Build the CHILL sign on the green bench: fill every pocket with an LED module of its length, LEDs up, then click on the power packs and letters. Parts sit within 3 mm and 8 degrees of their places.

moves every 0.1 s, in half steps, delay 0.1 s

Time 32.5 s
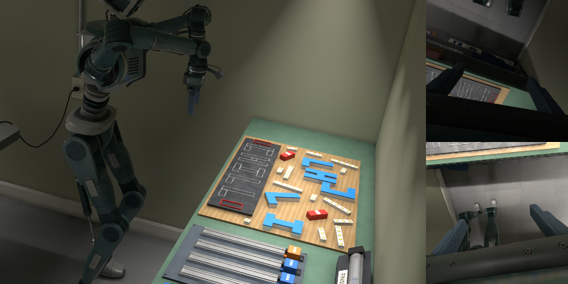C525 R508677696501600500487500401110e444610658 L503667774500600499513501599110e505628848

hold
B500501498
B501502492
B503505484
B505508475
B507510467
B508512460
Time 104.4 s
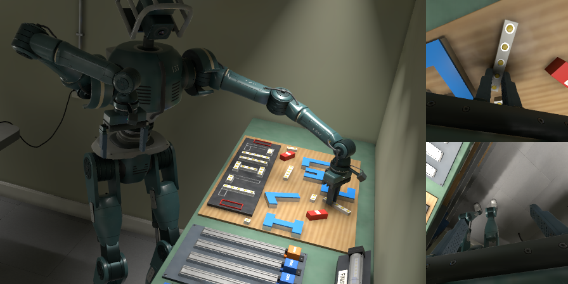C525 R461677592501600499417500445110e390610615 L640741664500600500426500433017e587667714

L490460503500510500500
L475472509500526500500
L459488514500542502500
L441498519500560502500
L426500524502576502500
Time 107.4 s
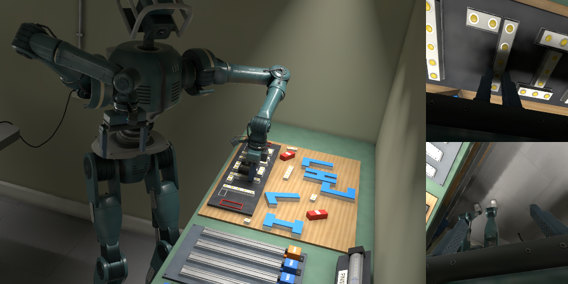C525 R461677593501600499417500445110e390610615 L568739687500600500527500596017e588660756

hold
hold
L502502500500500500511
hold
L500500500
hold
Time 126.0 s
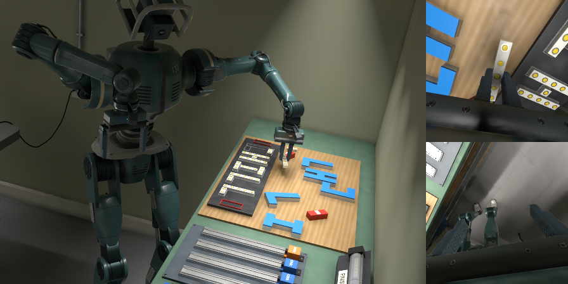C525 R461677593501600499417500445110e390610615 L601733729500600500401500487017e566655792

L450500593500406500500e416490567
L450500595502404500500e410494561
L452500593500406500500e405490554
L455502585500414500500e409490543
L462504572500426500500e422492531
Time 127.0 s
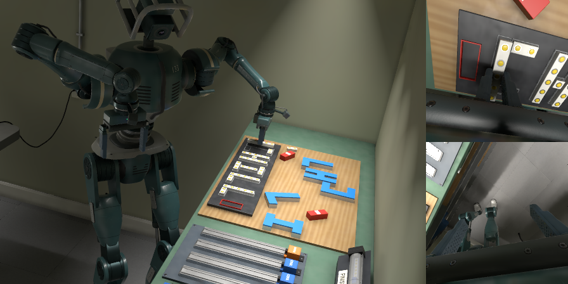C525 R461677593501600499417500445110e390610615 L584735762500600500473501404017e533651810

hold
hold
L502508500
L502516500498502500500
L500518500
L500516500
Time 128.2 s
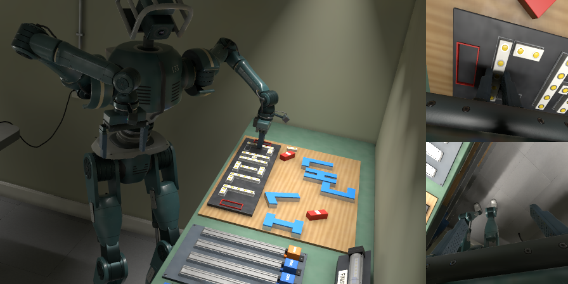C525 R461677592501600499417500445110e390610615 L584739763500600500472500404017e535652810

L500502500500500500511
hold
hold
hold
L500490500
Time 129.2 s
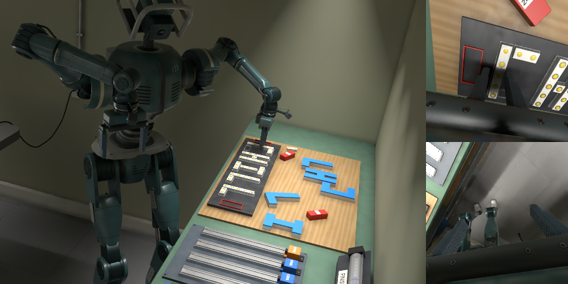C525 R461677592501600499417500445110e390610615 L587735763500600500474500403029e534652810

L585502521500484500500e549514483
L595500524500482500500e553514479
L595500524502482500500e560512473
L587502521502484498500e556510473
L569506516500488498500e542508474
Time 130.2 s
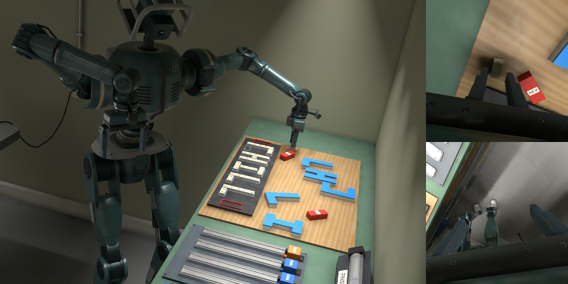C525 R461677593501600499417500445110e390611615 L620737771500600499495499400031e555657800

hold
L500510500
L502518502
L502522502
L500522500
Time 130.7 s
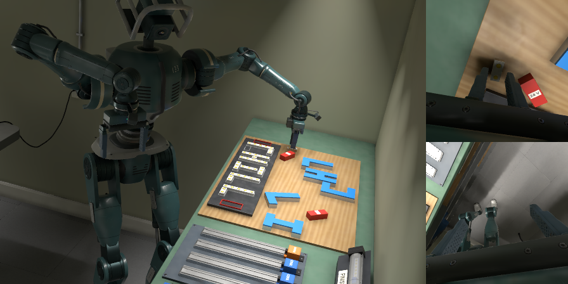C525 R461677593501600499417500445110e390610615 L621740772500600500495500400031e556657800

L500518498
L500512498500498500481
L500506500
hold
hold
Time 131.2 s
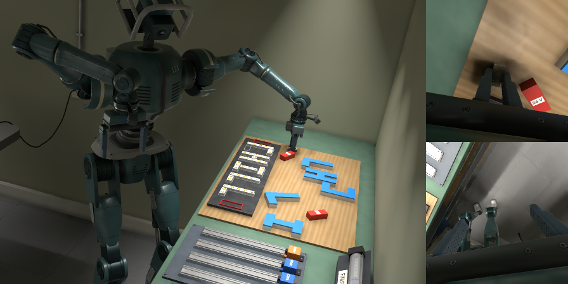C525 R461677593501600499417500445110e390610615 L621743771500600499496499400017e557657799

L500498500
L500486500502500500494
L500474500
L494462498500496500500
L486458495500490500500e475500515
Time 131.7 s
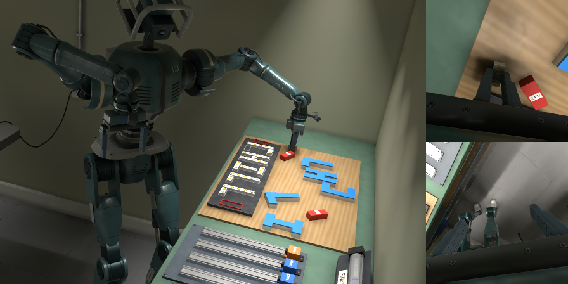C525 R461677593501600499417500445110e390610615 L620738771500600500497500400017e556656800

L465472490500474500500
L443488483500456500500
L415498477500434498500
L392500470500416498500e432492532
L376500465500406500500e428494530
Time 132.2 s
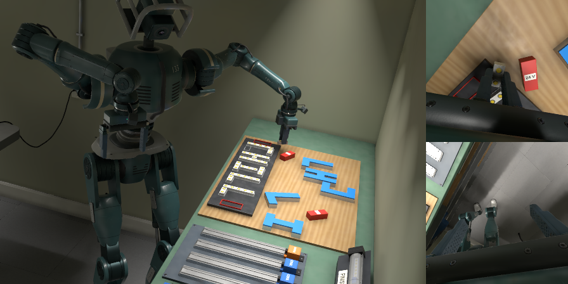C525 R461677593501600499417500445110e390611615 L602734766501600500544500410017e543654807

L374500462500404500500e428492526
L384502465500410500500e439492518
L398504470498422502500e445502513
L425506478498442502500e468490506
L453506485500462500500e488480501
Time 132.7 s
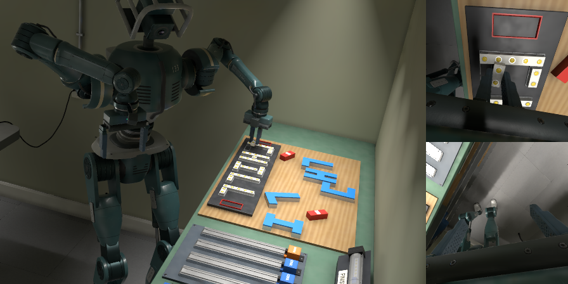C525 R461677593501600499417500445110e390610615 L574734758500600500592500461017e529653811

L476504493500480500500e500480498
Le502490498
hold
hold
L502508502
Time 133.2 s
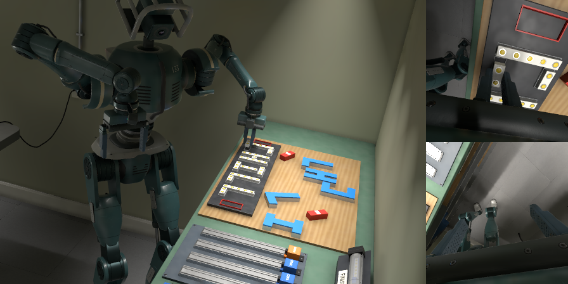C525 R461677593501600499417500445110e390610615 L570735757500600500596500473017e527649811

L502516504502502500500e516494495
L502516502e520484495
L500514500e518484495
L500512500
L500510500
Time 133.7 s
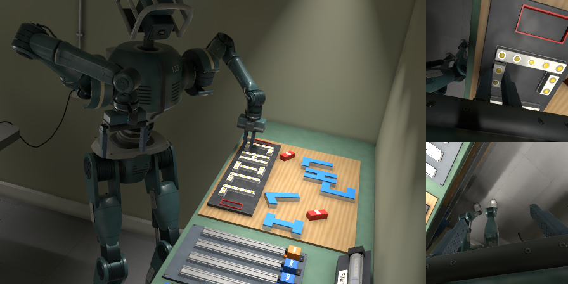C525 R461677592501600499417500445110e390610615 L570739757500600501596500472017e531647810

hold
hold
L500502500500500500511
hold
hold
L500498500
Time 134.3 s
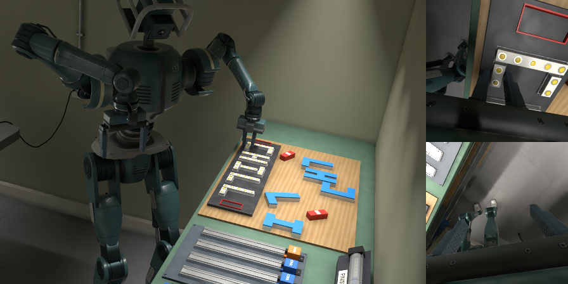C525 R461677593501600499417500445110e390610615 L570740757500600500596500472028e531647810

L500496500
L500484500
L504472500
L518476499500506502500
L538490496500514502512
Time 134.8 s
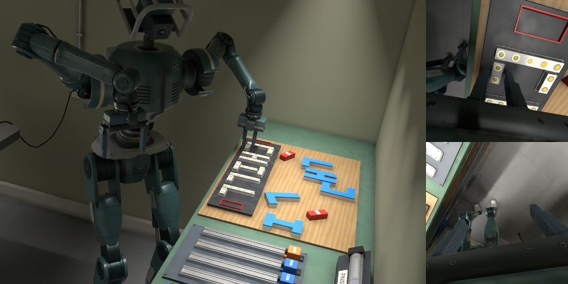C525 R461677593501600499417500445110e390610615 L571736757500600500596500472028e531646810

L565500492500522500500
L589502487500530500500e563520482
L607502484500538500500e574526474
L615500485500540500500
L609502486500538500500
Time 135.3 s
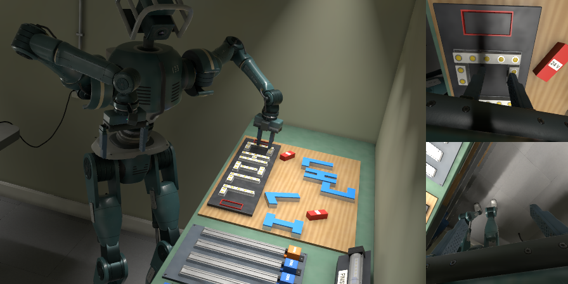C525 R461677593501600499417500445110e390611615 L593735754499600500585501447040e549650804

L593504487500532500500
L567506492500524498500
L544506495500516498500
L522504497
hold
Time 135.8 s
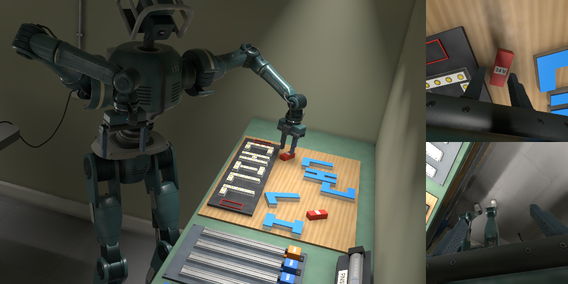C525 R461677593501600499417500445110e390611615 L612736752499600500570500429040e560653797

hold
hold
hold
L498510500
L498518500
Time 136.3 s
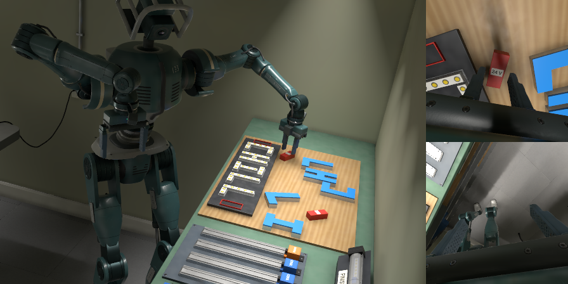C525 R461677593501600499417500445110e390611615 L613737752500600500570500429040e560653797

L500522500
L500522500
L500516500
L500510500500502500477
hold
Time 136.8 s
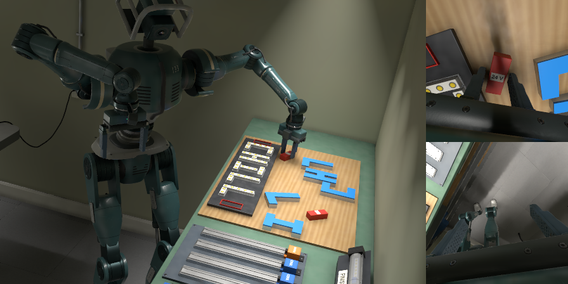C525 R461677593501600499417500445110e390611615 L612742752500600500570500429040e562653796

L500502500
hold
hold
hold
L500498500
L500488500
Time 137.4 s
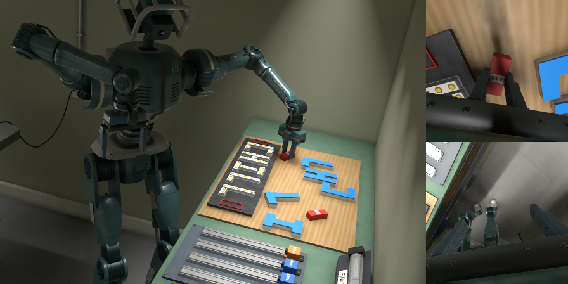C525 R461677593501600499417500445110e390611615 L612742752500600500570500428027e562653796

L500474500e489506509
L498462502500502500500
L494458506500508500500
L483470517500522500500
L470486526498534502500
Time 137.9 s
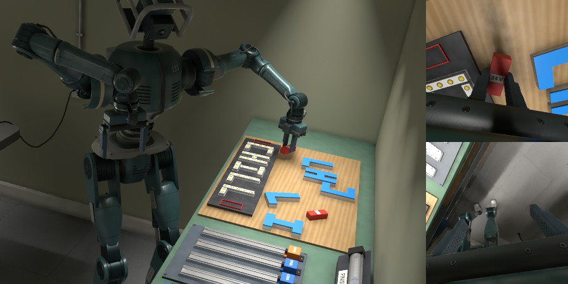C525 R461677592501600499417500445110e390610615 L611733753500600500564500423027e557652799

L458494540498550502500
L447498549500564502500e442488533
L441500557500574500500e428488536
L438500558498576500500e424484532
L443500555500570502500e432484524
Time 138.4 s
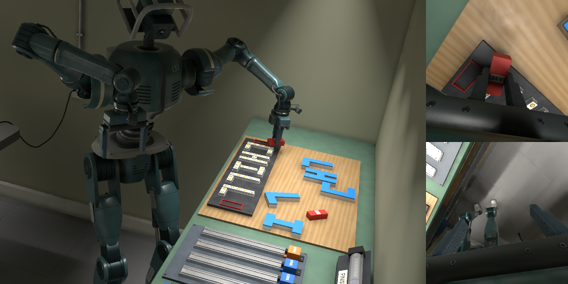C525 R461677593501600499417500445110e390610615 L597733767500600500510500400027e540649808

L451502545500560502500
L464504534500546502500
L477504523500530502500
L489504511500514500500
L496502504500504500500
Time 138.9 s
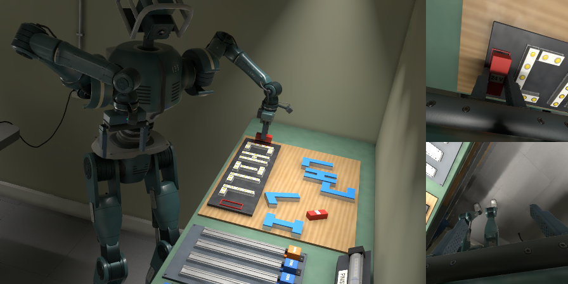C525 R461677593501600499417500445110e390610615 L588734775500600500473500404027e530646810

hold
hold
L502508498
L502518498
L502520498
L502516500
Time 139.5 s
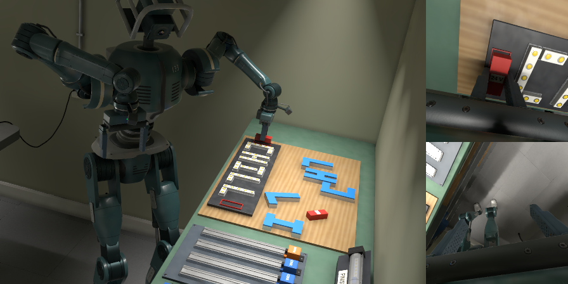C525 R461677593501600499417500445110e390610615 L588736775499600500473500404027e532646810

L500514500
L500512500e502510500
hold
hold
hold
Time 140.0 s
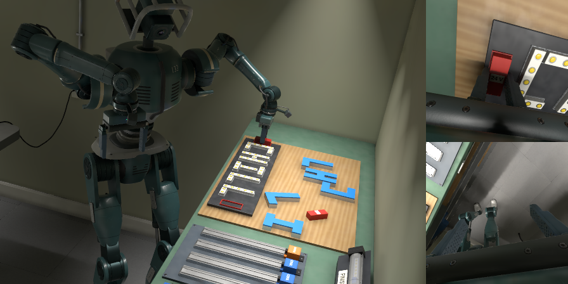C525 R460677592501600499417500445110e390610615 L588738775500600500473500404027e532648810

L500516500
L500524500
L500528500
L502532498
hold
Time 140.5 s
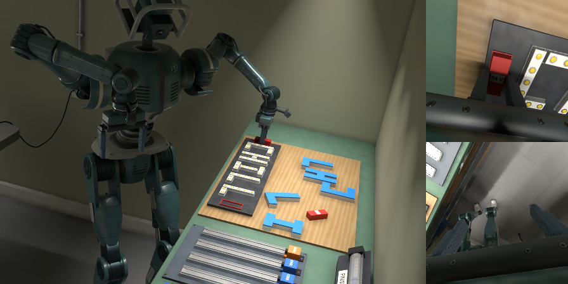C525 R460677592501600499417501445110e390610615 L588739775501600500473501404027e532647810

hold
L502522498
L502510498
L502502498
L502496498
hold
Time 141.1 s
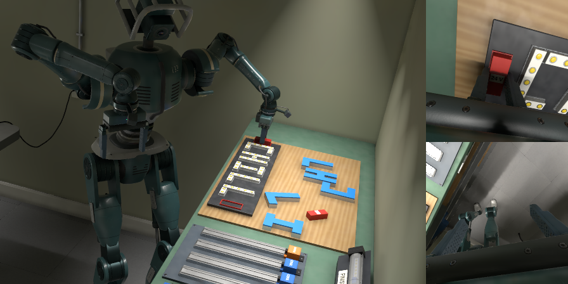C525 R461677593501600499417500445110e390611615 L588739775500600500473500404027e532647810

hold
hold
L500500500500500500500
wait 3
L500500500500500500511
hold
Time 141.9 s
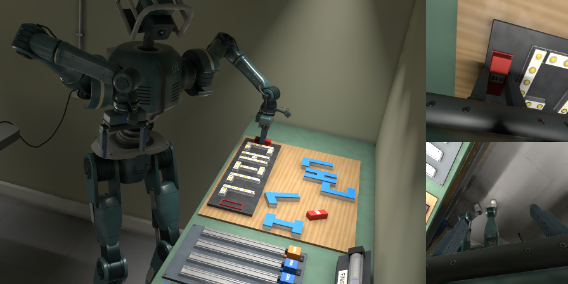C525 R461677593501600499417500445110e390610615 L588739775500600500473500404029e532647810

hold
hold
L500498500
L500482500
L500464498500502502500
L505470484500508502500
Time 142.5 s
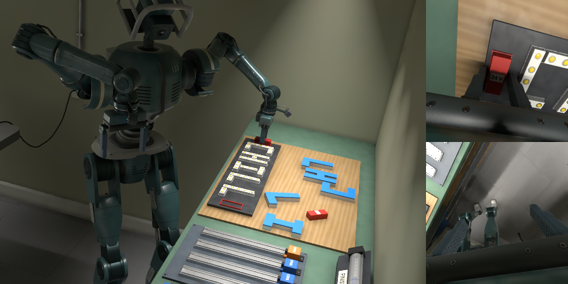C525 R461677593501600499417500445110e390610615 L588736775500600500473500404038e531645810

L510488467500518500503
L518500439500532500500e539512492
L523500417500544500500e559518483
L528500397500554500500e580518471
L531500386500562500500e593518459
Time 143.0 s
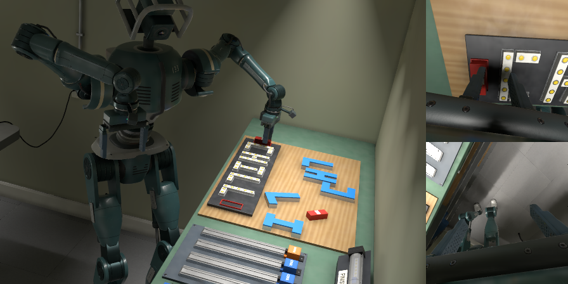C525 R461677593501600499417500445110e390611615 L592733760500600500447500415041e544648806

L531502380500564502500e597522450
L531500378500564500500e598524436
L531500380500564500500e592524427
L531500380498566500500e585524421
L533500380498566500500e579524413
